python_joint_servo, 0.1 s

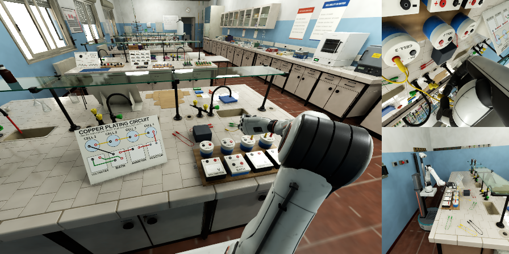R joints 47 18 104 62 72 115, 678 -327 1135, 97 -24 -11, 16 87 -46, 0, tips 25 53 155, 26 78 157, 9 64 89, -14 61 80, -31 59 73. Torso joints 516. Base. Camera 27 139 1599, 80 -15 -58, -18 -98 0
arm.servo_j([0.816, 0.309, 1.821, 1.089, 1.250, 2.015])
arm.gripper.move(0.000)
arm.move_thumb(0.025, 0.053, 0.155)
arm.move_index(0.026, 0.078, 0.157)
arm.move_middle(0.009, 0.064, 0.089)
arm.move_ring(-0.014, 0.061, 0.080)
arm.move_little(-0.031, 0.059, 0.073)
torso.move(0.516)
base.move(0.000, 0.000, 0.000)

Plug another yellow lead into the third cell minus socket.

arm.servo_j([0.842, 0.305, 1.858, 1.143, 1.293, 2.213])
arm.move_thumb(0.026, 0.062, 0.151)
arm.move_index(0.027, 0.070, 0.153)
arm.move_middle(0.009, 0.063, 0.090)
arm.move_ring(-0.015, 0.061, 0.080)
